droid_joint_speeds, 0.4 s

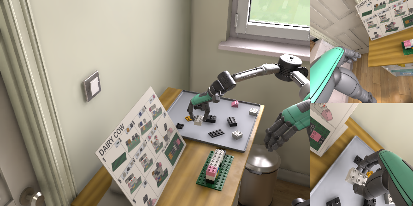R joints -15 94 35 118 66 -73 56, 515 -400 75, 0 -1 -100, 92 -38 0, 27, tips 14 24 124, 24 66 126, 6 67 125, -10 40 63, -21 39 56. L joints 148 43 -70 116 106 -110 76, 349 95 347, 0 0 -100, -100 0 0, 96, tips 15 12 123, 21 -106 124, 4 -106 125, -13 -107 122, -28 -104 102. Torso joints 160. Base. Camera 691 751 909, 1 -84 -54, -100 2 -5

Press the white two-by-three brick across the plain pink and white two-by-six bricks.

[-0.22, 0.66, 0.26, 0.23, 0.22, -0.05, 0.78, 0.88, 0.001, -0.003, 0.001, 0.000, -0.003, 0.001, 0.001, -0.003, -0.001, 0.000, 0.001, -0.008, -0.002, 0.001, -0.006, 0.01, 0.00, 0.00, -0.01, 0.00, -0.01, 0.00, 0.00, 0.000, 0.000, 0.000, 0.000, 0.000, 0.000, 0.000, 0.000, 0.000, 0.000, 0.000, 0.000, 0.000, 0.000, 0.000, -0.002, 0.000, 0.000, 0.000]
